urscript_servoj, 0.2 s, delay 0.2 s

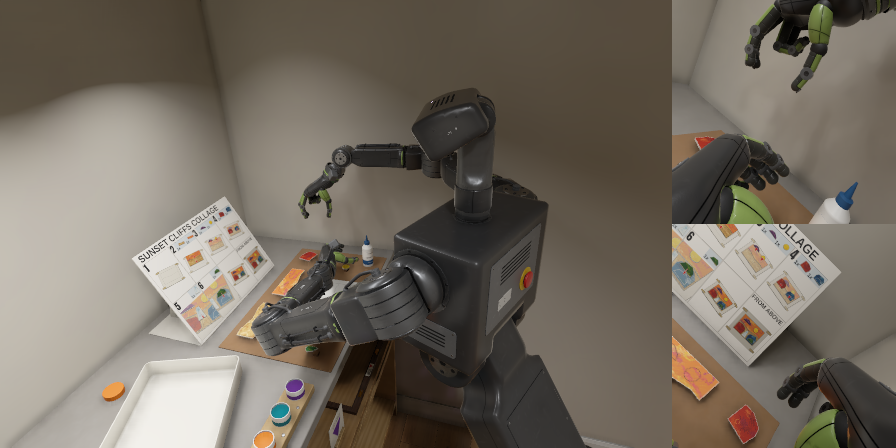R joints 98 30 -98 57 104 -53 -10, 677 -176 187, 1 0 -100, 82 57 1, 62, tips 15 8 124, 24 85 125, 6 85 125, -10 40 66, -21 39 60. L joints 59 14 -86 77 -18 -7 149, 542 -171 81, -6 -92 -38, -98 13 -17, 62, tips 15 -9 124, 21 -85 126, 4 -85 125, -12 -86 122, -27 -88 109. Torso joints 453. Base. Camera -307 643 769, 66 -61 -44, -70 -70 -9
servoj([1.7028, 0.5222, -1.7173, 0.9930, 1.8182, -0.9191, -0.1826]) # right
rq_move(91) # right
set_thumb([0.015, 0.008, 0.124]) # right
set_index([0.024, 0.085, 0.125]) # right
set_middle([0.006, 0.085, 0.125]) # right
set_ring([-0.010, 0.040, 0.066]) # right
set_little([-0.021, 0.039, 0.060]) # right
servoj([1.0280, 0.2498, -1.4966, 1.3380, -0.3208, -0.1278, 2.6008]) # left
rq_move(91) # left
set_thumb([0.015, -0.009, 0.124]) # left
set_index([0.021, -0.085, 0.126]) # left
set_middle([0.004, -0.085, 0.125]) # left
set_ring([-0.012, -0.086, 0.122]) # left
set_little([-0.027, -0.088, 0.109]) # left
set_torso([0.453])
set_base([0.000, 0.000, 0.0000])

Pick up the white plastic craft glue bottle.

servoj([1.7027, 0.5214, -1.7166, 0.9906, 1.8193, -0.9201, -0.1843]) # right
rq_move(90) # right
set_index([0.023, 0.086, 0.125]) # right
set_ring([-0.010, 0.040, 0.067]) # right
set_little([-0.021, 0.040, 0.060]) # right
servoj([0.9702, 0.2223, -1.4265, 1.3009, -0.2018, -0.1039, 2.4149]) # left
set_thumb([0.015, -0.008, 0.124]) # left
set_middle([0.004, -0.086, 0.125]) # left
